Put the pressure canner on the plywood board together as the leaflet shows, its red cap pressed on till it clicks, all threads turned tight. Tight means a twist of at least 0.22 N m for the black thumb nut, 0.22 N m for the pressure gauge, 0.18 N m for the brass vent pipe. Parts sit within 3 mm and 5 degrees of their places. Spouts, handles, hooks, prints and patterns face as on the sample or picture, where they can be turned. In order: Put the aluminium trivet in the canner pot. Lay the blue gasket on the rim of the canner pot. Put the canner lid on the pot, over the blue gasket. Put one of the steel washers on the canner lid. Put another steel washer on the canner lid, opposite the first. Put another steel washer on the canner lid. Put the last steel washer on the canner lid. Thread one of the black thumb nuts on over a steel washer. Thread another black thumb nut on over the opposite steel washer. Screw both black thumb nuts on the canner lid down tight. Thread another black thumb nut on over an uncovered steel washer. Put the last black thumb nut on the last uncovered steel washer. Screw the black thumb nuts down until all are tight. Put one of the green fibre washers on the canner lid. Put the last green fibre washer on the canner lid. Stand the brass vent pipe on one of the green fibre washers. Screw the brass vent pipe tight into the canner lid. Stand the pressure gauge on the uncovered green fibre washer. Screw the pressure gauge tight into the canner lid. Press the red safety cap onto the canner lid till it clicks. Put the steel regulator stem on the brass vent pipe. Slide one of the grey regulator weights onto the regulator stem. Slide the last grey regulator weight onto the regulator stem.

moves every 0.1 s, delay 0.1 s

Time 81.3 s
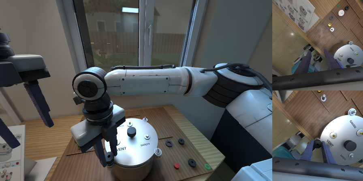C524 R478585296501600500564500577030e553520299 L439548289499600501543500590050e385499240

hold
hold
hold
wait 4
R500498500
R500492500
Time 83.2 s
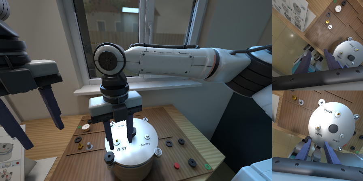C524 R491574302500600500594500533050e563511296 L446552290499600500550500587050e387497243

R551512526500525500500e546507495 L542532508500505500500
R552512526500522500500e544510493 L542533508501505499500
R552512526500521499500e541510491 L542533508501505499500
R552513526500521499500e538510489 L539531507500505499500
R552514526500522499500e535511488 L534528506500506499500
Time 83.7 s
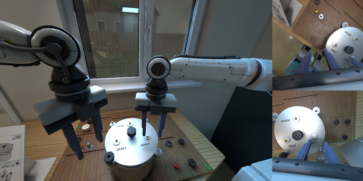C524 R520580317500600500599500487050e588516293 L469570294499600500559501581050e402495258

R551515525500525499500e532511487 L524520504500506499500
R550517525500527499500e528511487 L513512503500505499500
R549519525500530500500e525512487 L505505502501503499500
R547522524500532500500e522512488 L501501500
R542525521501533499500
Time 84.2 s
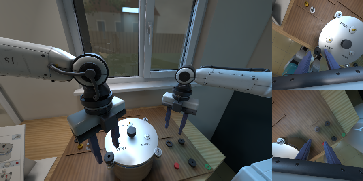C524 R548590331499600499579500439050e606522285 L478577296500600500565500576050e411496267

R536528518501534499500
R529529515500534499500
R523531512500533499500
R516531508501532500500e504509499
R510529505501529500500 L500500500
